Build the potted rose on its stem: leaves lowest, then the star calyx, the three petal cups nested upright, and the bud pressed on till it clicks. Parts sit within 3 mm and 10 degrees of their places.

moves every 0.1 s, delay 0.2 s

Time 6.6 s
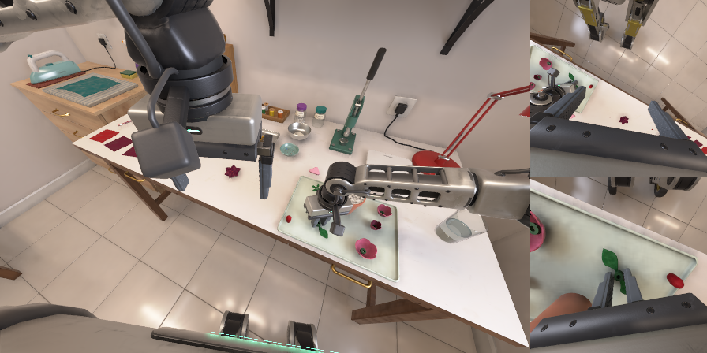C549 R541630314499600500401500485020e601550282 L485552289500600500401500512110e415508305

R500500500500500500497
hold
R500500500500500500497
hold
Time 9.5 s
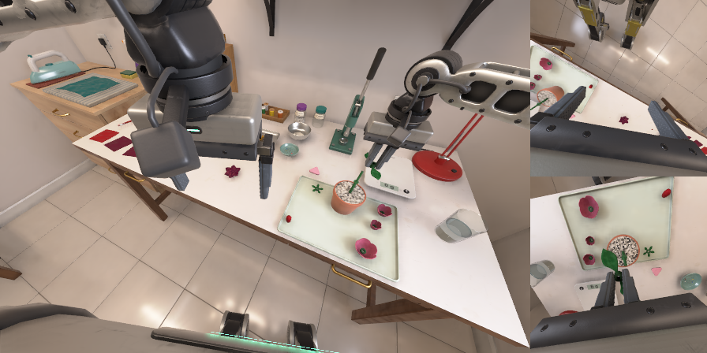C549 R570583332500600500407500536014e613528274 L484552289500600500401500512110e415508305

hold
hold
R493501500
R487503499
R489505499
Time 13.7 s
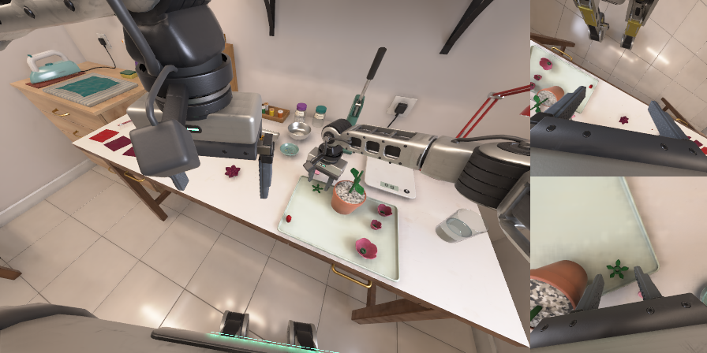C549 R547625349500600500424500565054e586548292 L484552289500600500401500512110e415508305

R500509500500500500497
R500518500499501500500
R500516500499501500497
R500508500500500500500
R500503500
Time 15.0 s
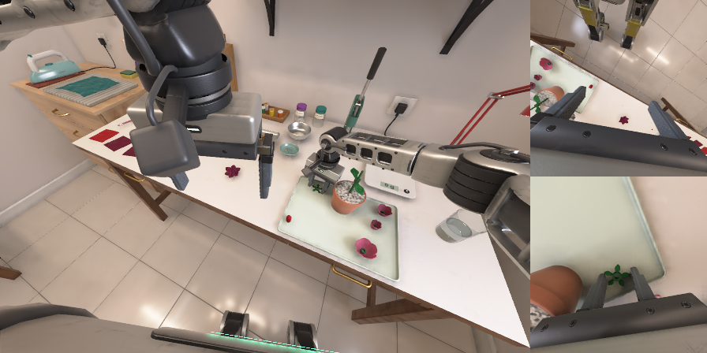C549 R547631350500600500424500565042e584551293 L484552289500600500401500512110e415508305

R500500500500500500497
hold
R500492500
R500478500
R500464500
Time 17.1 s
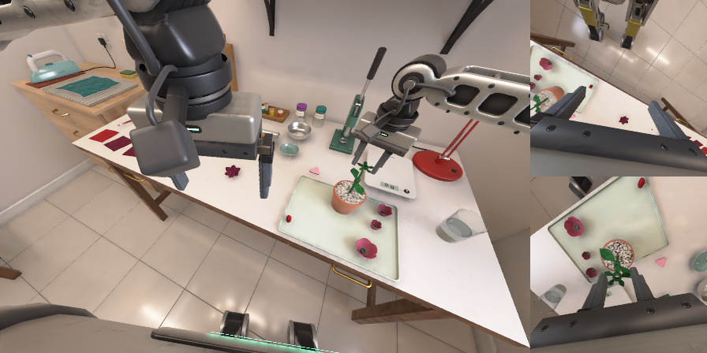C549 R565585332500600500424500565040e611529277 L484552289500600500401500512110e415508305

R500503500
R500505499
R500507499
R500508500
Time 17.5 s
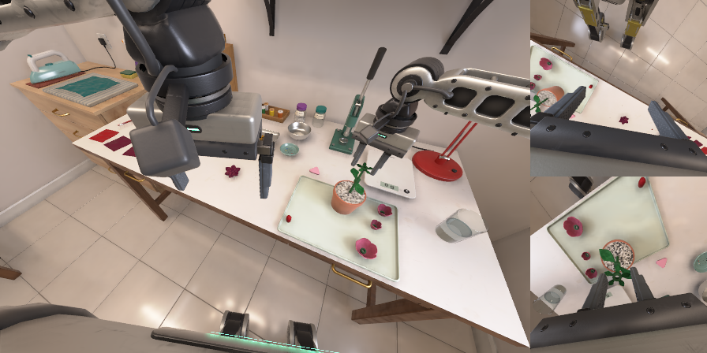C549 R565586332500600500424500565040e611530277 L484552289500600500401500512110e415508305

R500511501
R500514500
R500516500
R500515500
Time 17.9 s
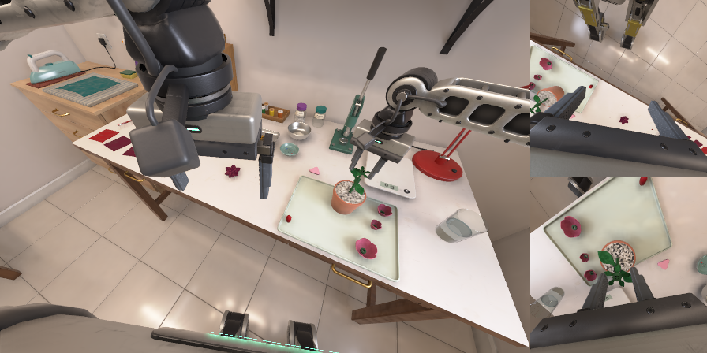C549 R565590332500600500424500565040e611531277 L484552289500600500401500512110e415508305

R500510500
R500506500500500500510
hold
hold
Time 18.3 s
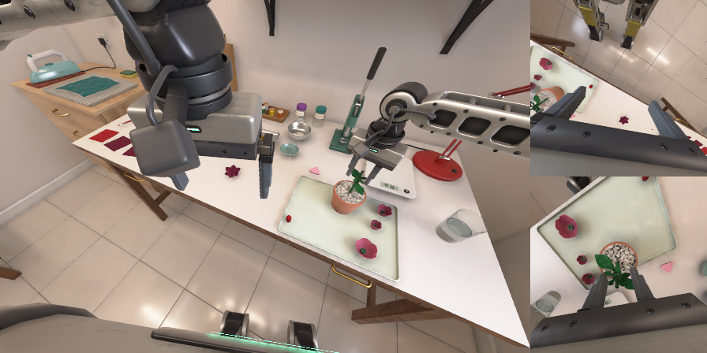C549 R565596332500600500424500565043e611534277 L484552289500600500401500512110e415508305

hold
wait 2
R501489495
R502481487501500500500
R503488471e516490481
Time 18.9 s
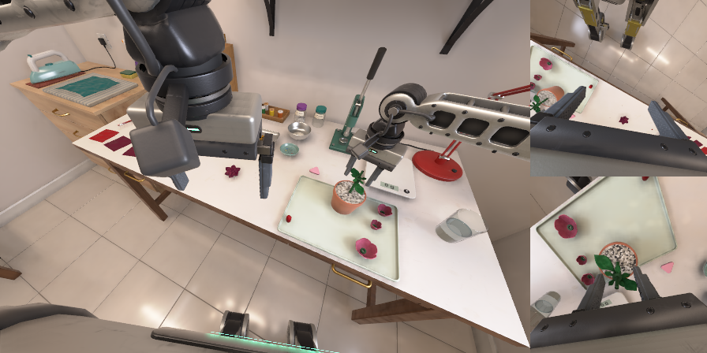C549 R565596332500600499424500565050e611534277 L484552290500600500401500512110e415508305

R505500456500500500518
R506507450
R506510450
R505517453
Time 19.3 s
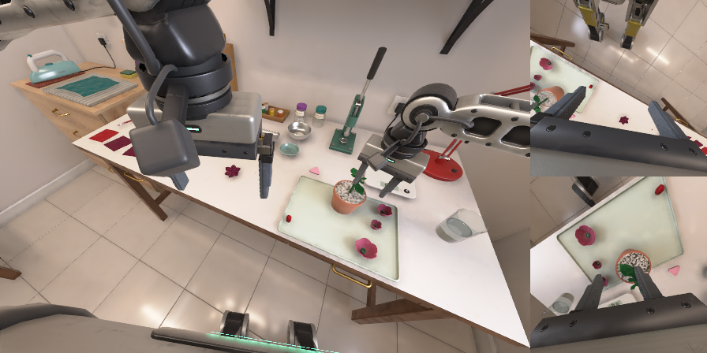C549 R567592317500600501424499565067e617531269 L485552289500600500401500512110e415508305

R504525457
R503536468
R503543479
R502543489
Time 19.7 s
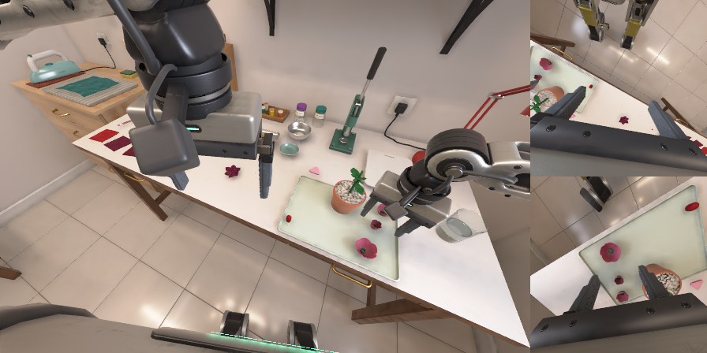C549 R569601298500600501424499565068e625534254 L484552289500600500401500512110e415508305

R500538496
R499527500
R500517500
R501509500
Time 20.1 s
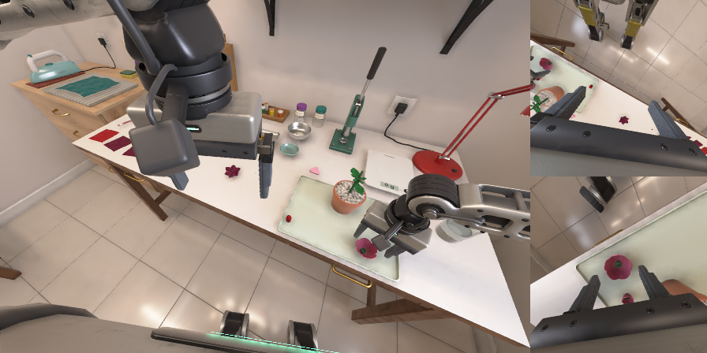C549 R569619293500600500424500565068e625540252 L484552289500600500401500512110e415508305

R500504500
hold
Re499496503
hold
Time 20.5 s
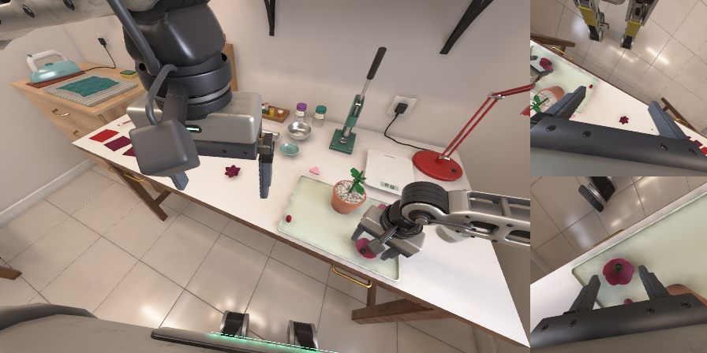C549 R569622294500600500424500565068e624542253 L484552289500600500401500512110e415508305

hold
R501509500499500500497
R501516500
R501513500500500500497
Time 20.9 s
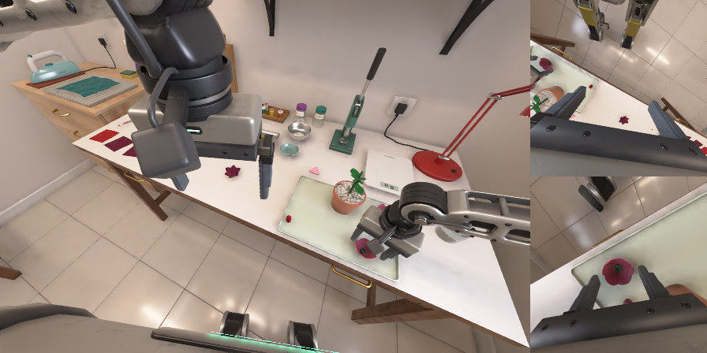C549 R569623294500600500424500565068e624541254 L484552289500600500401500512110e415508305

R500507500
R500503500
hold
hold
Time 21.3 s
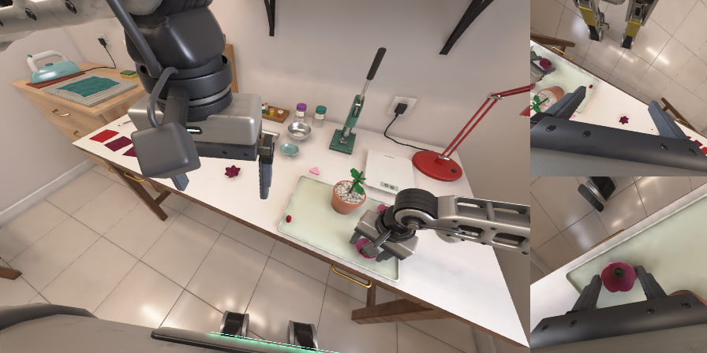C549 R570628294500600500424500565062e623543255 L484552289500600500401500512110e415508305

R500500500500500500497
hold
R500500500500500500497
hold
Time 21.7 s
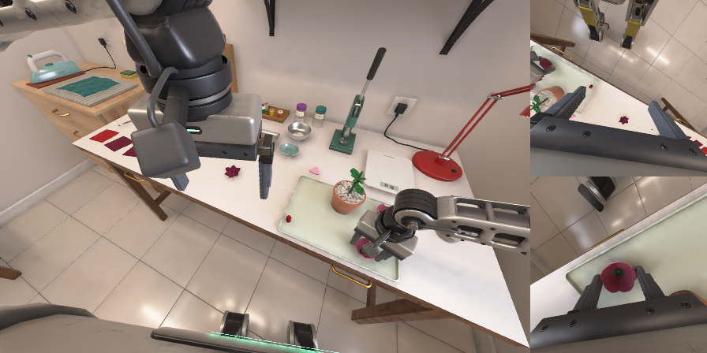C549 R570628294500600500424500565059e623543255 L484552289500600500401500512110e415508305

R500500500500500500497
hold
R500498500
R500487500
R500474501
R500463504
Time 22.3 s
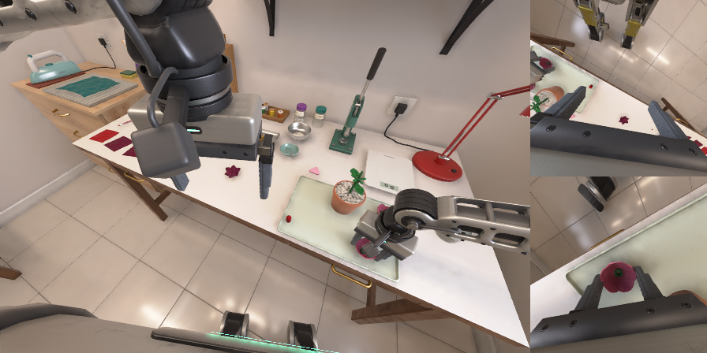C549 R570628294500600500424500565056e623543255 L484552289500600500401500512110e415508305

R499456509
R498455516
R498457523
R497462531
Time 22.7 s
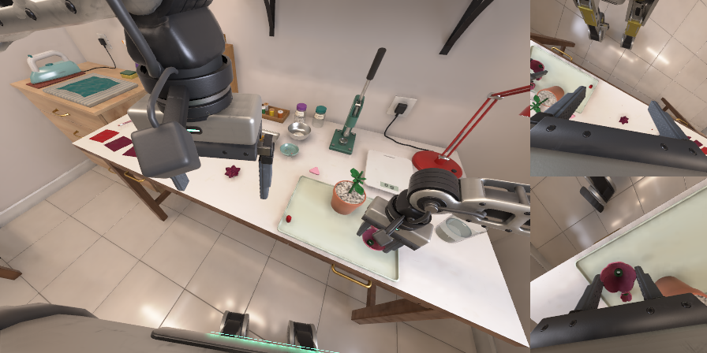C549 R569612296500600500424500565056e625538253 L484552289500600500401500512110e415508305

R496467537
R496471540e486488528
R496473541
R496474540
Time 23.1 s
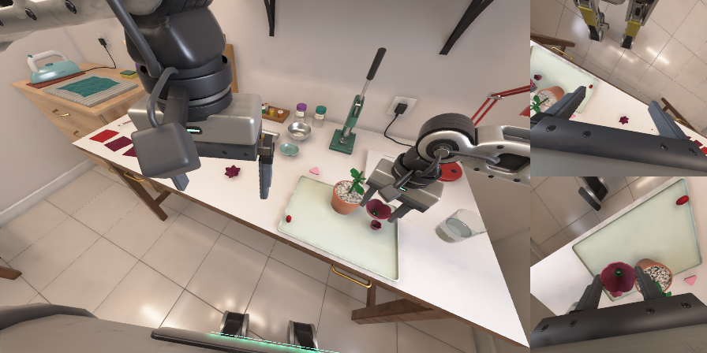C549 R568595309500600500424500565056e622533261 L484552289500600500401500512110e415508305

R496476537
R497481529
R498488520
R499498511
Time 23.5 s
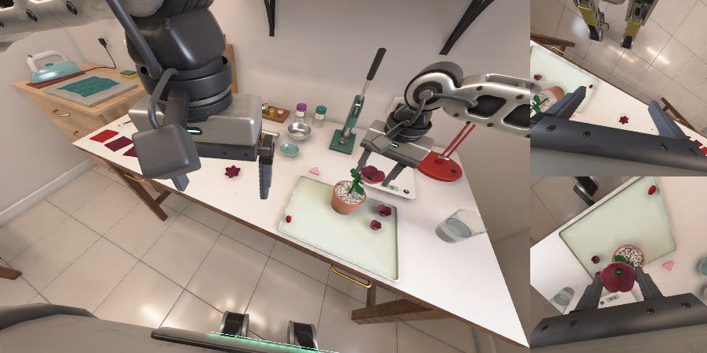C549 R566584326500600499424500565056e614529272 L484552289500600500401500512110e415508305

R500504505
R500506501
R500504500
R500502500
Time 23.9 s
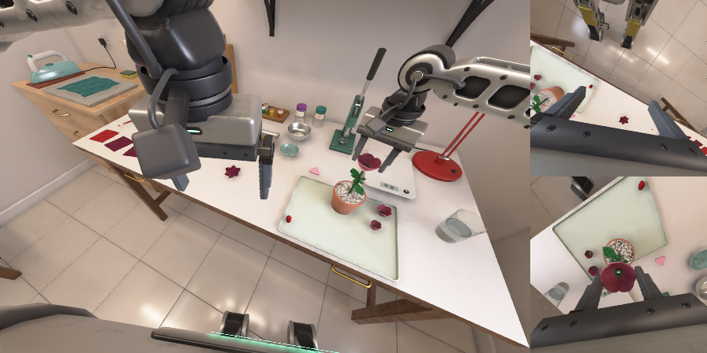C549 R566582332500600500424500565056e611528276 L484552289500600500401500512110e415508305

hold
hold
R500502500
R500504500
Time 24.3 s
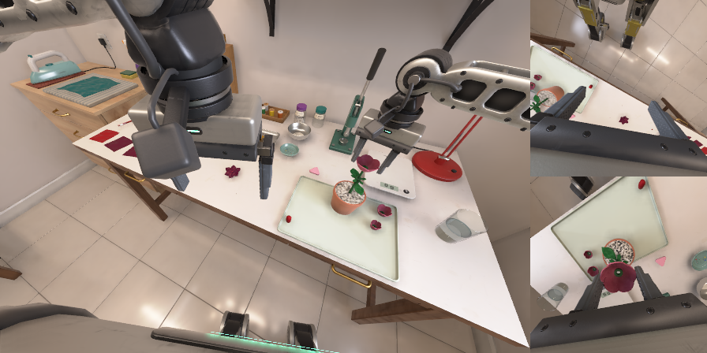C549 R566583332500600500424500565056e611528276 L484552289500600500401500512110e415508305

R500507500
R500510500
R500515500
R500518500
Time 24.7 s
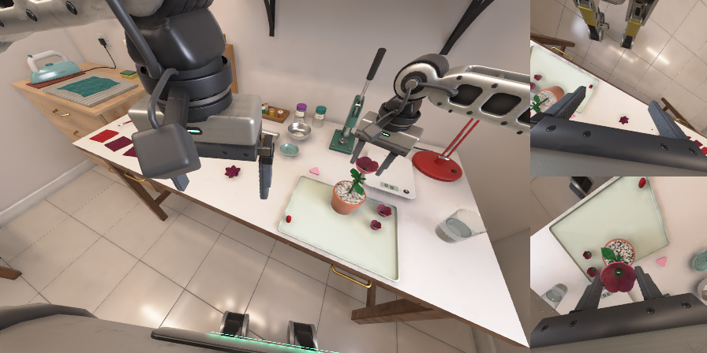C549 R566585332500600500424500565056e611529276 L484552289500600500401500512110e415508305

R500514501
R500508500500500500510
R500503500
hold
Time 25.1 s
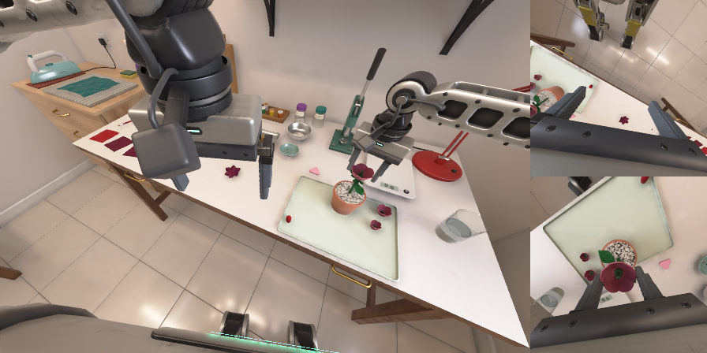C549 R566591332500600500424500565058e611532276 L484552289500600500401500512110e415508305

hold
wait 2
R501488500
R503476499
R513471496
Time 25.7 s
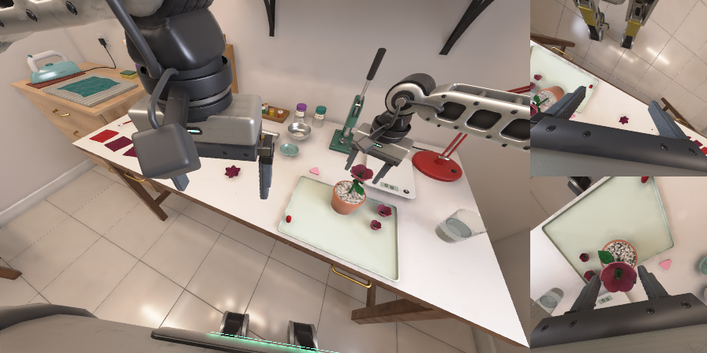C549 R566592332500600500424500565066e611532276 L484552289500600500401500512110e415508305

R526475492500500500489
R535494490
R540514489e517502474
R539527489
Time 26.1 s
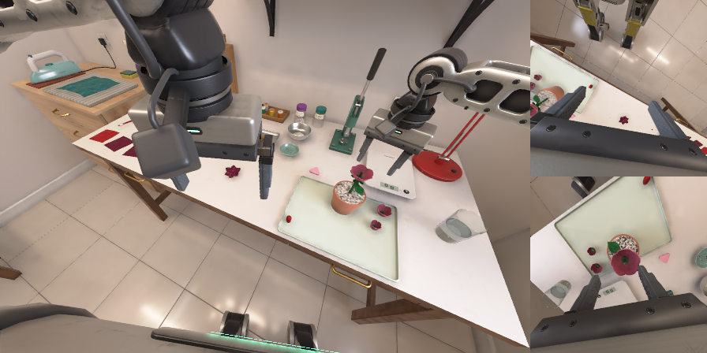C549 R574580330500600500424500565055e617528269 L485552289500600500401500512110e415508305

R535532490
R529539492
R522543494
R514546496
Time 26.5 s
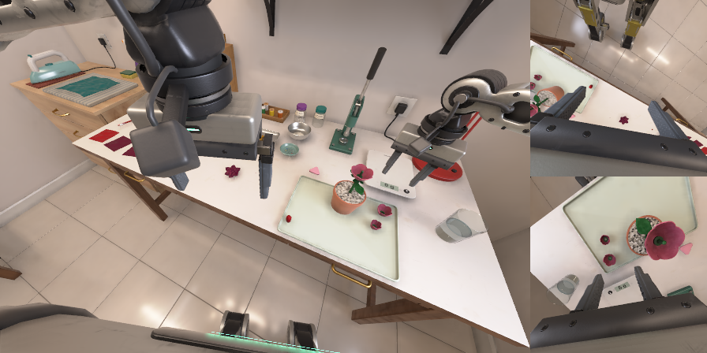C549 R588590326500600500424500565055e621531262 L484552289500600500401500512110e415508305

R508546498
R503542499
R501535500
R500524500
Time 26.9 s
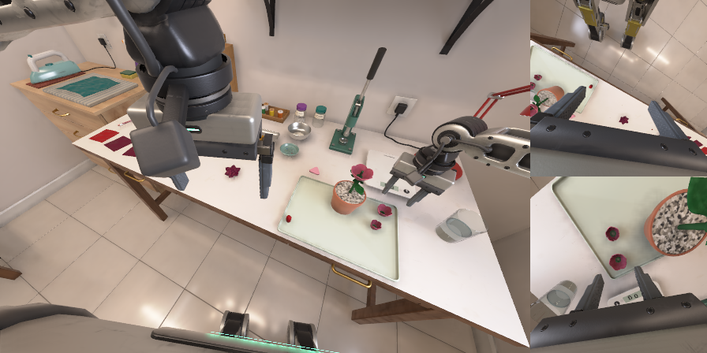C549 R595610324500600500424500565055e622537259 L484552289500600500401500512110e415508305

R499514500
R500507500
R500504500
R500502500
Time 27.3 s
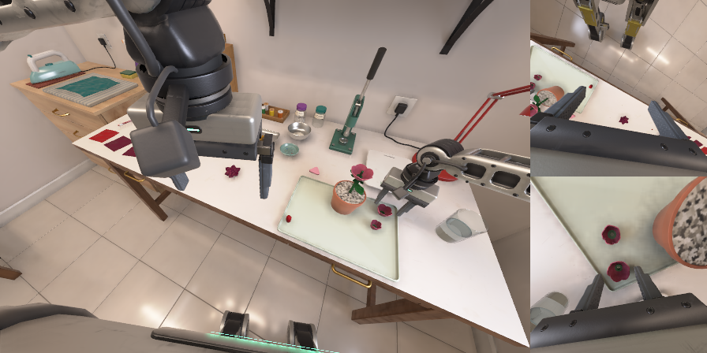C549 R595622324500600500424500565055e621542261 L484552289500600500401500512110e415508305

hold
hold
R500505500500500500497
R500510500
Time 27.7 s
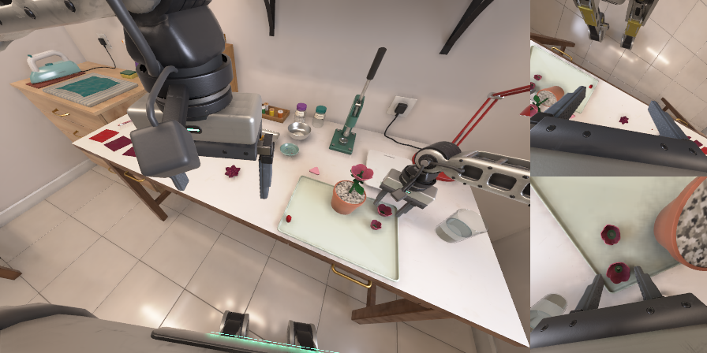C549 R596623324500600500424500565055e620542261 L484552289500600500401500512110e415508305

R500509500500500500497
R500505500
R500502500
hold
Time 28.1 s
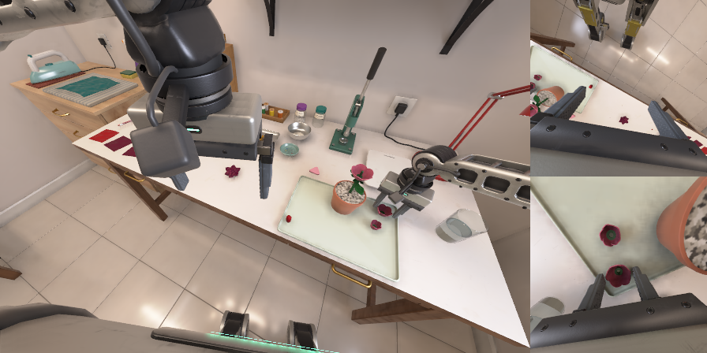C549 R596626324500600500424500565049e620543262 L484552289500600500401500512110e415508305

R500500500500500500497
hold
R500500500500500500497
hold
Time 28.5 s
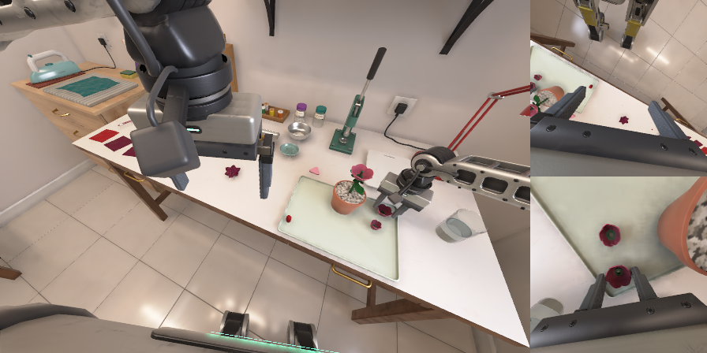C549 R596626324500600500424500565046e620543262 L484552289500600500401500512110e415508305

R500500500500500500497
hold
R500498500
R500487500
R500474500e504487497
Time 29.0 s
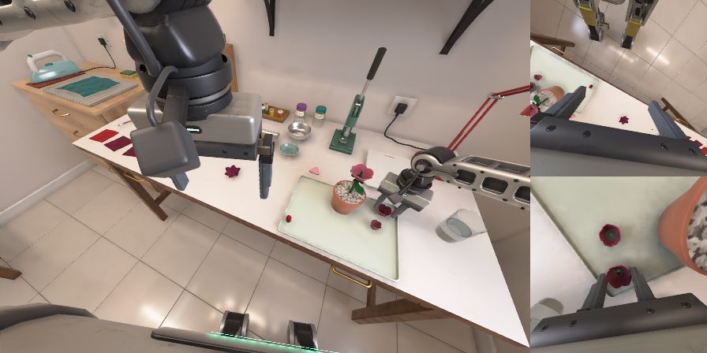C549 R596626324500600500424500565041e620543262 L484552289500600500401500512110e415508305

R500462500
R500454500
R498451501
R495451502
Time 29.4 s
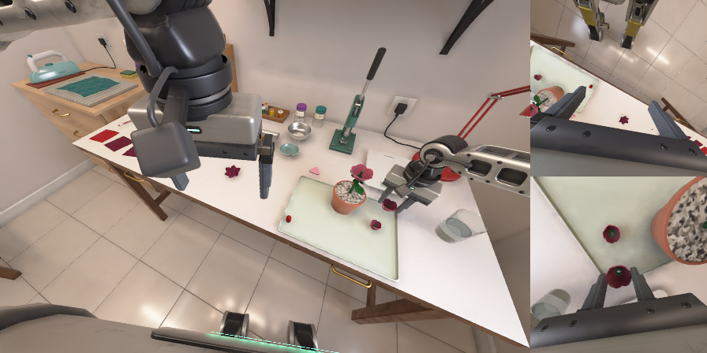C549 R596616324500600500424500565041e622539260 L484552289500600500401500512110e415508305

R486453504
R477458506
R467466509
R461474511e486488525 Le501500500
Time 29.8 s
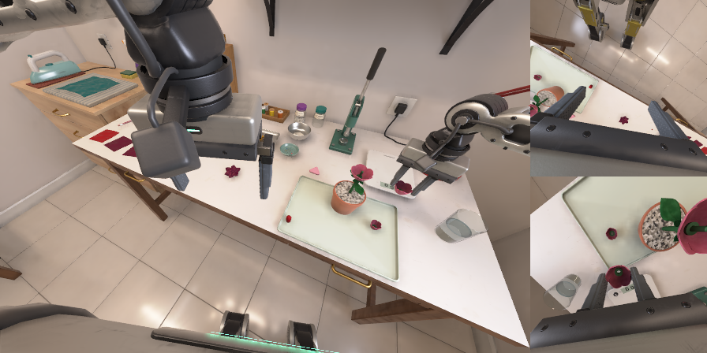C549 R593595325500600500424500565041e623532259 L484552289500600500401500512110e415508305

R458480512
R460485511
R468490509
R478495506
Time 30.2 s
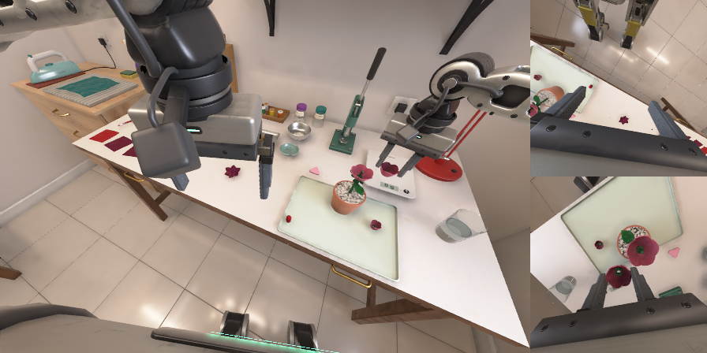C549 R577582329500600500424500565041e617528269 L484552289500600500401500512110e415508305

R488501503
R495505502
R499505501
R500504500
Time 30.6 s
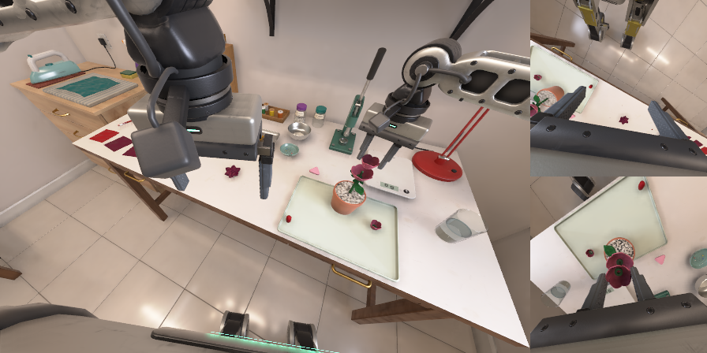C549 R566579332500600500424500565041e612527276 L484552289500600500401500512110e415508305

hold
hold
hold
R499502500
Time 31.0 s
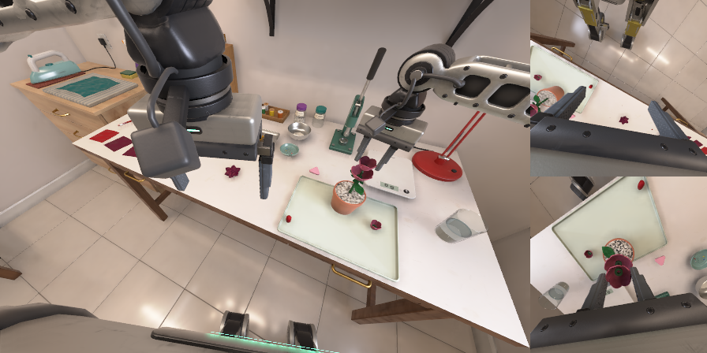C549 R566581332500600500424500565041e611527276 L484552289500600500401500512110e415508305

R499505499
R500507499
R500508500
R500511500
R500513500
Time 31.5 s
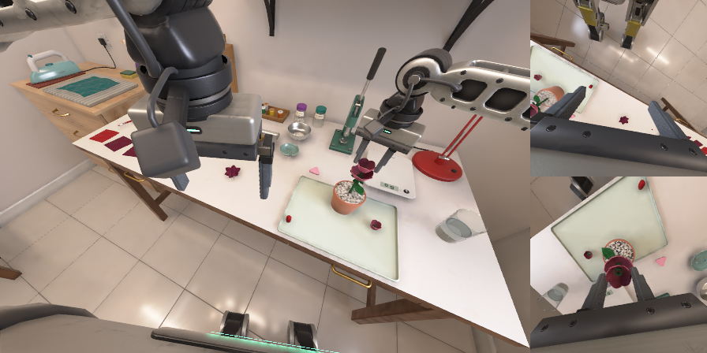C549 R566583332500600500424500565041e611529276 L484552289500600500401500512110e415508305

R500510500
R500506500500500500510
hold
hold
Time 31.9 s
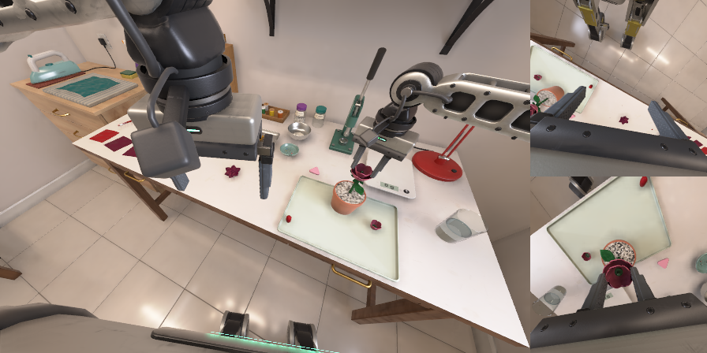C549 R565588332500600500424500565041e611530276 L484552289500600500401500512110e415508305

hold
hold
hold
R504489496
R510480490501500500500
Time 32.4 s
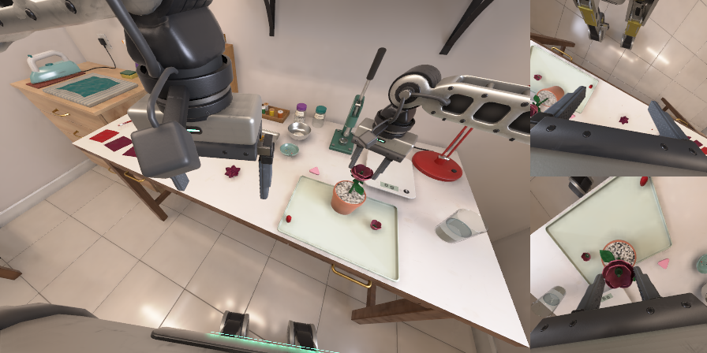C549 R565588332500600500424500565051e611530276 L484552289500600500401500512110e415508305

R520486479
R530500468500500500491
R533512464
R530521467
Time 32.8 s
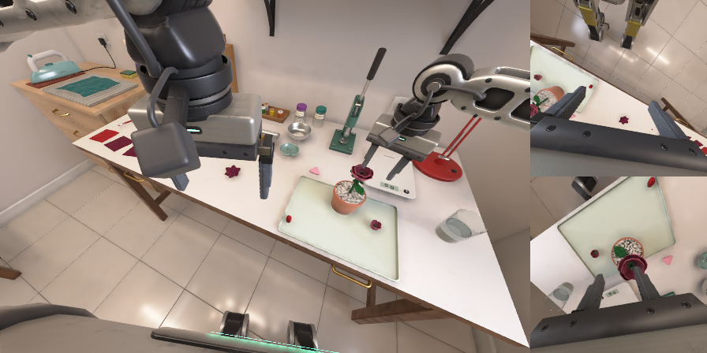C549 R572583325500600501424499565051e616529270 L485552289500600500401500512110e415508305

R522534477
R513544486
R506550494e500512498
R502551498e497512505
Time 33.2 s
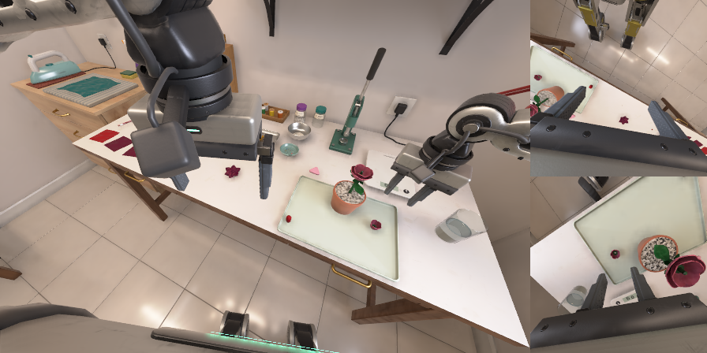C549 R583595313500600501424499565042e625532255 L484552290500600500401500512110e415508305

R500547500e496513507
R499540500
R499528500
R500517500
